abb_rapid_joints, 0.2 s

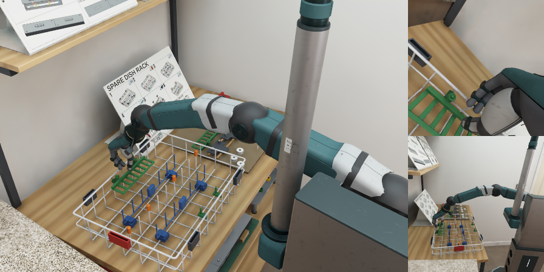R joints -97 72 42 34 -7, -42 762 124, 8 -7 -99, -21 97 -9, 16, tips 15 31 124, 23 63 125, 7 62 125. Torso joints 751. Base. Camera -662 -118 998, 61 53 -58, 66 -75 0
MoveAbsJ [-96.8,72.0,42.2,33.6,-6.7], vmax, fine, tool0;
g_MoveTo 16.1;
Set_thumb [15.1,31.3,124.1];
Set_index [23.4,62.5,125.5];
Set_middle [6.5,62.4,125.3];
Set_torso [751.5];
Set_base [0.0,0.0,0.0];

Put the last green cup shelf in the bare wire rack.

MoveAbsJ [-94.2,69.2,44.2,37.0,-0.2], vmax, fine, tool0;
g_MoveTo 17.3;
Set_thumb [15.1,30.5,124.1];
Set_index [23.4,63.5,125.5];
Set_middle [6.5,63.0,125.3];
Set_base [-0.3,0.0,0.0];
